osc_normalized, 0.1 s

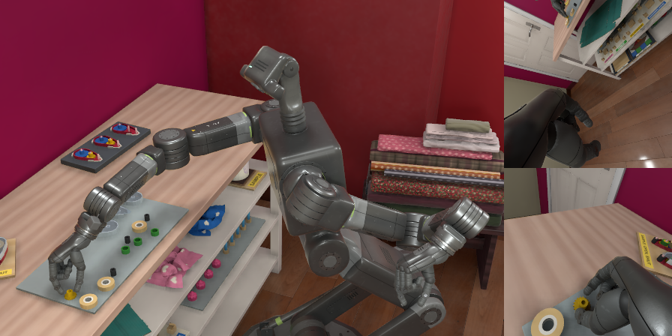R 658 202 853, -2 41 -91, 100 4 0, 12, tips 15 28 125, 15 66 126, 7 43 74, -10 40 66, -21 39 60. L -121 465 921, 10 39 -91, -97 26 0, 12, tips 15 -27 124, 16 -65 126, 7 -44 74, -10 -40 66, -21 -39 59. Base. Camera 401 1533 1941, -13 -85 -51, -99 16 -1

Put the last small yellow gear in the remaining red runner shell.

[0.000, 0.000, -0.008, 0.000, 0.000, 0.000, 0.75, 0.000, 0.000, 0.000, 0.000, 0.000, 0.000, 0.000, 0.000, 0.000, 0.000, 0.000, 0.000, 0.000, 0.000, 0.000, 0.000, 0.000, 0.000, 0.000, 0.000, 0.000, 0.75, 0.000, 0.000, 0.000, 0.000, 0.000, 0.000, 0.000, 0.000, 0.000, 0.000, 0.000, 0.000, 0.000, 0.000, 0.000, 0.000, 0.000, 0.000]
